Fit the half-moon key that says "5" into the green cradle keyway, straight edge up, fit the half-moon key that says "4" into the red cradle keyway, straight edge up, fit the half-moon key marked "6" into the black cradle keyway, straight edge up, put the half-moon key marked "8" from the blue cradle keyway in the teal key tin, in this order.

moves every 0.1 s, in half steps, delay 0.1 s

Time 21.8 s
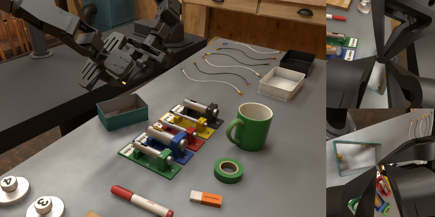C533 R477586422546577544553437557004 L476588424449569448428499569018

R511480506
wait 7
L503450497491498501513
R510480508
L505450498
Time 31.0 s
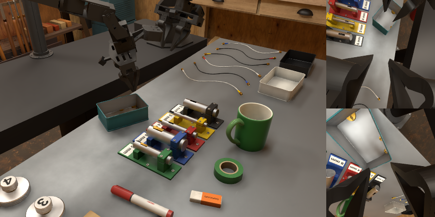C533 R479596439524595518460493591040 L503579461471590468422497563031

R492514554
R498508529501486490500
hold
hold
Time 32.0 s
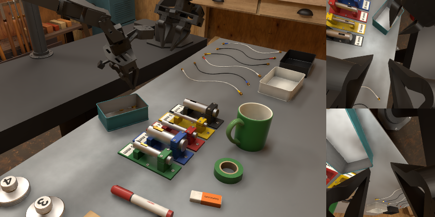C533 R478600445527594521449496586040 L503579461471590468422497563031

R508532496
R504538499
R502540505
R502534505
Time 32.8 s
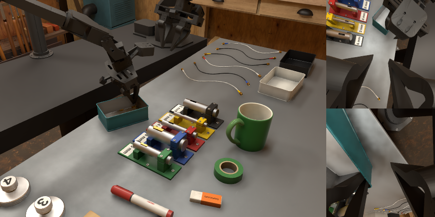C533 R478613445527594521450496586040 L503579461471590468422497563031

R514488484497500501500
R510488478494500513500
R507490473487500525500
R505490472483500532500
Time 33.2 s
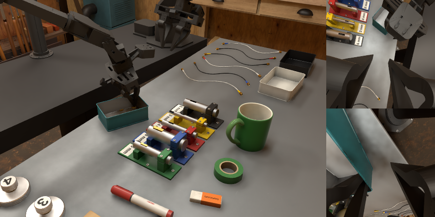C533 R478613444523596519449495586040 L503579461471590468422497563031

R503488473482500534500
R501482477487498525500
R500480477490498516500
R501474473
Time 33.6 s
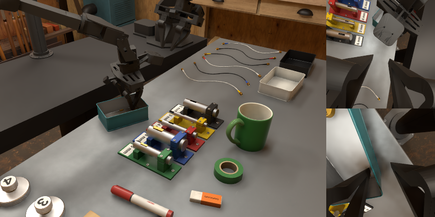C533 R476614440503600509449494586040 L503579461471590468422497563031

R502468469499500497500
R504468470
R503466473
R507462481
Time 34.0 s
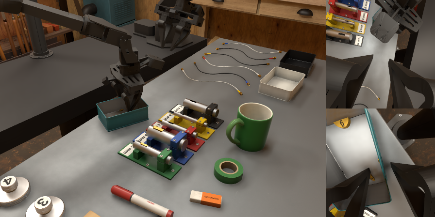C533 R474615436499600507449493586040 L503579461471590468422497563031

hold
hold
hold
R515454501503500491500
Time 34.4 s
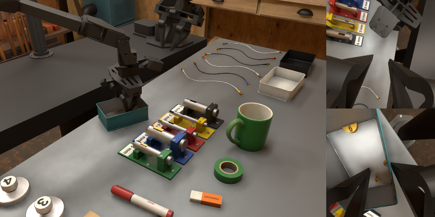C533 R474615435499600507449493586040 L503579461471590468422497563031

R516442501 L501476496494502500500
R516424501 L493480489493512496500
R516406501505500487497 L482488479491528489497
R507396492510510484500 L467498461490552480500
R495394479517522481495 L450510449489574471500
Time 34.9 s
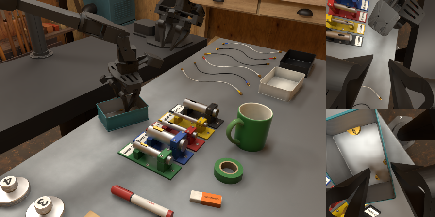C533 R474608435500600508449493586037 L502580460472591470431502572028

R477402456530542481500 L440514441488590466500
R466412433539558480496 L437516438487596464497
R458420418544572481500 L437514436485598463500
R455424410548580485496 L440514435485598465500
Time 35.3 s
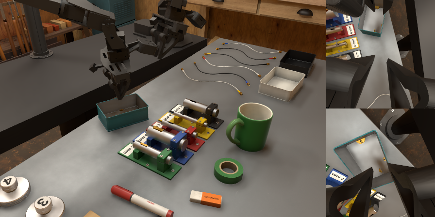C533 R468597427511596524472480594029 L493586452476595480477515596025

R452428412547582487500 L441514433485598465500
R452432413545584486496 L442516434486596466497
R452434413544586483500 L443514432486594468500
R450434411544588481496 L444514434486592468500
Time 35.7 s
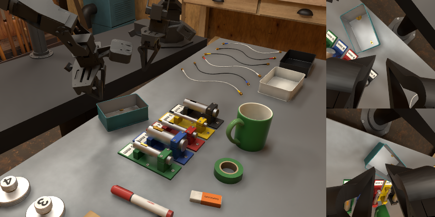C533 R461591414527589536508460591021 L486591443484598485528519594022

R448436410543590479500 L446514437486590468500
R449438408541592478500 L451516441488588468500
R448442410539590478500 L458514450488576473500
R449446415536586476500 L468512459491562478500
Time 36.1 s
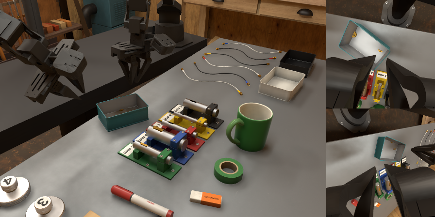C533 R452583400553577536544439566017 L478597435494599487573513567022

R456454426529572478500 L479508474493540485500
R467462442522554480497 L489504483494522492500
R480472466513532486500 L492494491495510496500
hold
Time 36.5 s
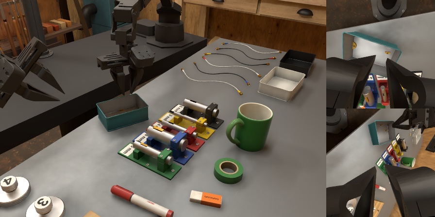C533 R445577389572566523557426535014 L475602432500599487587506549022

R498484493502508494500
hold
hold
hold
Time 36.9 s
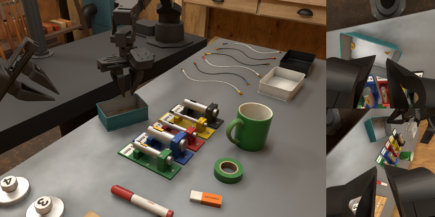C533 R445577388573565522557425532014 L476602432500599487587506549022

R513494505492490493500 L494466498494488504507
R527502514483478488503 L495454502494470506514
R541514527470460481500 L500452506496442511500
R555518538462448476500 L505446510497420514506
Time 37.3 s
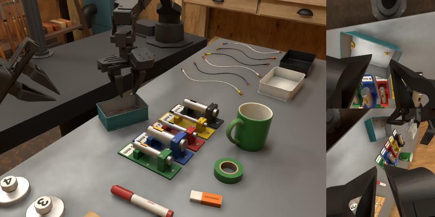C533 R446578389573564523553425541017 L476603432500599488582507557036

R563520545453440471500 L506442508497406514500
R567522546450440468500 L508444509499400515507
R568524547447440465500 L509448510500398513500
R568524547445442464503 L509446510500398513507
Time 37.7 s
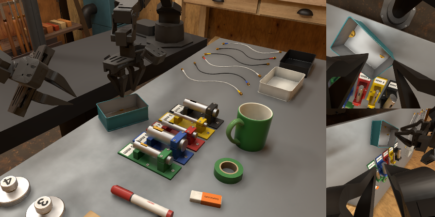C533 R454585396572562531523436574017 L476602435500600492541507591049

R570526548445444462500 L511446510499398510500
R568526547443444461500 L511446512499398510500
R567526544442448461500 L509450510499408508500
R563524539442450461500 L508454507497420508500
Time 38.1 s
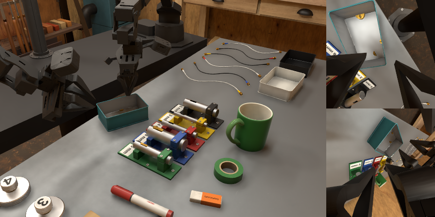C533 R463592403572559536483464592020 L476601438500600496483504598056

R554522533447458465500 L508460503496444505500
R545520528455466470500 L508464496492468504500
R533512520472478478500 L504462493
R525504513486488487500 L505460491490492503500
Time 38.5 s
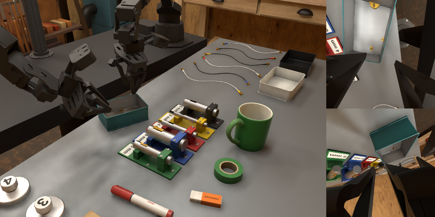C533 R470598408573558536457498590020 L477601439499600498455502589056

R520494505494496492500
R516488503
hold
hold
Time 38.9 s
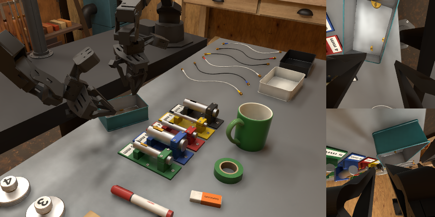C533 R471600409573557536455502589020 L477602439499600498454502589056

R514494507 L498480495493498502500
R518504510499496496500 L492504497494500500500
R521514512 L492522497
R523516512 L492528499496500499500
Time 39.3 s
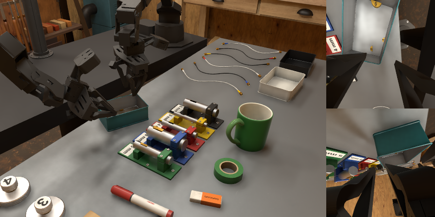C533 R471602409573558536454502589020 L477604439499600497453502588056

R522508510 L492528499
R520498509502498494489 L491528501
L492518499
L492508499
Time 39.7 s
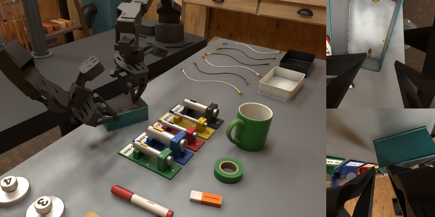C533 R473606410573558537453502588008 L477610439500600497453503588056

hold
hold
hold
R511484504500498494492
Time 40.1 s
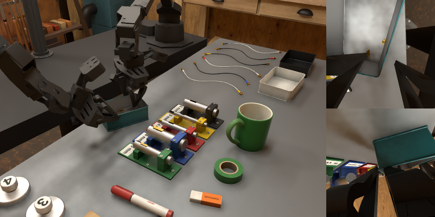C533 R473606410573558537453502588008 L477612439500600497453503588056

hold
R511484504
R511484504
hold
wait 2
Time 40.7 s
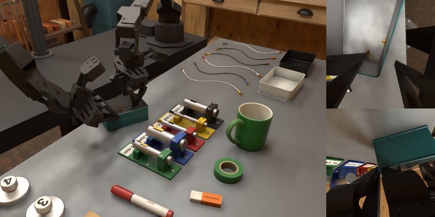C533 R473606410573557537453502588001 L477612439500600497453503588056

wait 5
L492488497
L492490499497500503500
L496496499
L499502497497498503500
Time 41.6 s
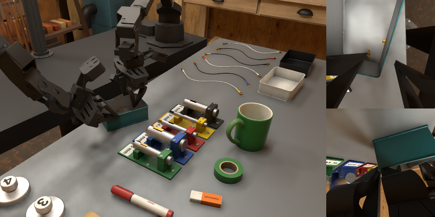C533 R473606410573557537453502588001 L476613439500600497453502588056

L502504494
L503506492
L493500489497502501500
L485490482496508501500
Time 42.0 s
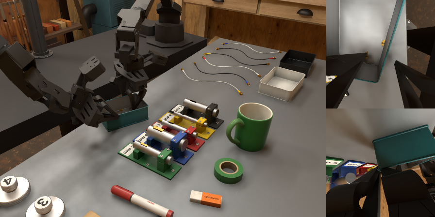C533 R473606410573557537453502588001 L476615439499600497453502588055

L479484474496518501500
L477484469496528501500
L474484470496532501500
L476484473496530501500
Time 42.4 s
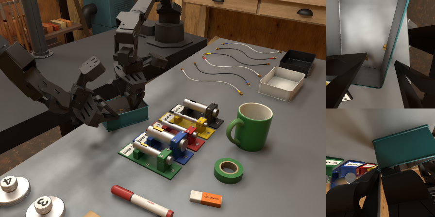C533 R473606410573557537453502588001 L475615436499600497461502592055

L480484478
hold
L484484490495506502500
hold
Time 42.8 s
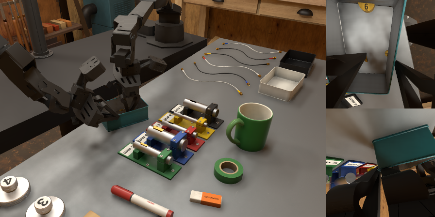C533 R473606410573557537453502588001 L474615434499600497470502595055

hold
R511484504499500496517 L486460493493504502500
R511482504 L486434491489504502500
R504476499 L488410492
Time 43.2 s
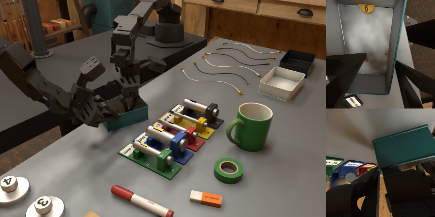C533 R473606410573558537453502588018 L474615434499600497471502596056

R498468493502502494500 L489390488486506504492
R487456487504504495500 L492382487480518502500
R477442480510508497500 L497386484477534499491
R468434470523520501500 L500402483473560493500
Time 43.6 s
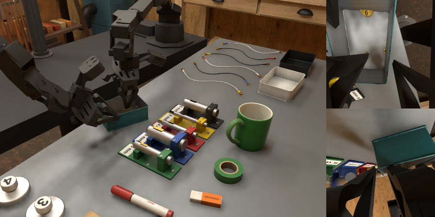C533 R472604409573558537454501589018 L473608434499600495476504597039

R462432464537532510500 L501424485475580487492
R457434460549540519500 L499438485477594481500
R455434459557546524497 L497442484480600478492
R453434458559548527500 L498444482481602476500
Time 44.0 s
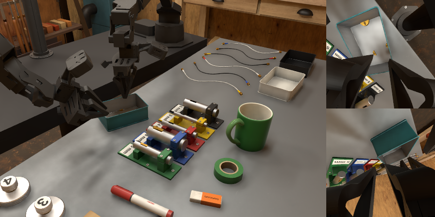C533 R465597404574557536472476593018 L475602432502599487521513597023

R450434460558548528500 L498444482483600475500
R450434460553550529500 L500446483484588478500
R449436459552550528500 L498450487486572480500
R449438459550552528500 L498454489487548487500
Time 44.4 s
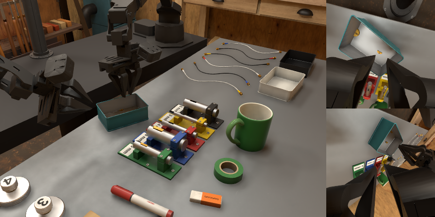C533 R457588398573559534507443582015 L476601431506598481570510571023

R449442459548554527500 L495458490
R449444457546556526500 L494458492490512499500
R452446460541556523500
R459452465532548517500
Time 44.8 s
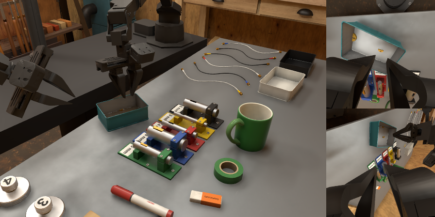C533 R449581392573562529542426553015 L476602430507597478580507559023

R469462472523538512500
R481472483513522506500
R489482490
hold
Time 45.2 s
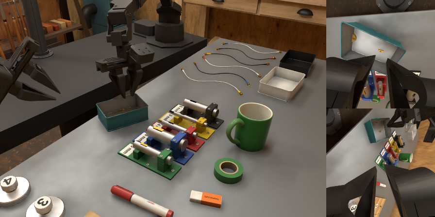C533 R445577388573565523557425533015 L476602430507597478581507559023

hold
L499482489492500499500
L507508486494498500500
L507524479494496500500
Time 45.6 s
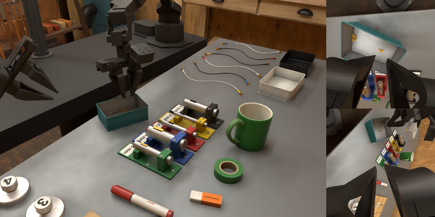C533 R444576388572565523557425533015 L476603429508597477581508559023

L508536477496496501500
L510534478
L510520476
L510512482
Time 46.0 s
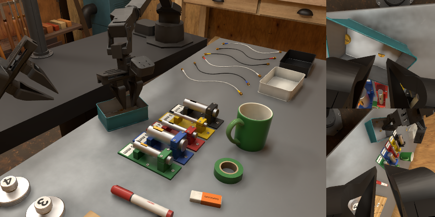C533 R444576388572565523557425533015 L476611428508597478580506559023

L510508489496498501500
L508502494
L510502497
L508496496
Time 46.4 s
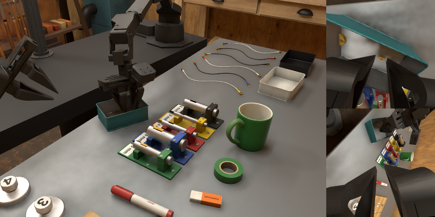C533 R444576388572565523557425533015 L477615427508597478580507559023

hold
hold
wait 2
L504458489493498502500
L503438486489498502500
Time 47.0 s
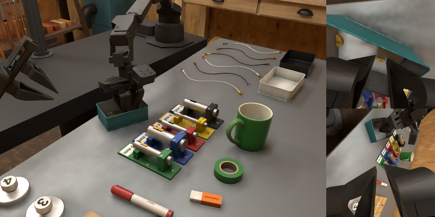C533 R444577388572565523557425533015 L477615428508597478580507559023

L503446486491498501500
L503458484491498501500
L504462482
L505466480491498501500
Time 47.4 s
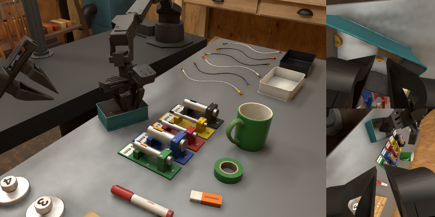C533 R444577388572565523557425533015 L477615428509597479580506559023

L508474484493498502500
L508482488
L509490492496498501500
L507492492
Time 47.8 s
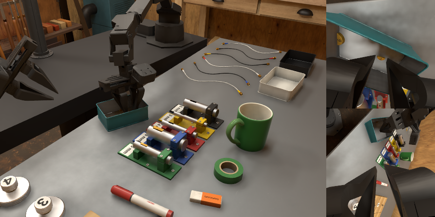C533 R444577388572565523557425533015 L477614427508597478580507559023

hold
hold
hold
hold
L504486493496498501489
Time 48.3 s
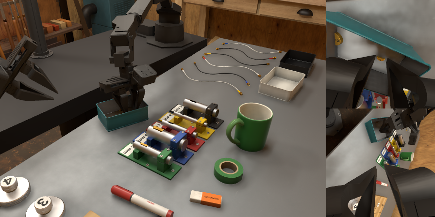C533 R444577388572565523557425533015 L478615427508597478580507559022

hold
hold
hold
hold
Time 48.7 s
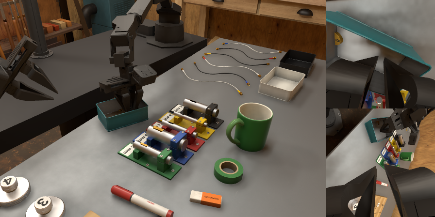C533 R444577388572565523557425533015 L478615427508597478580507559012

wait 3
L504480493496498501512
L505478491
hold
L503474491
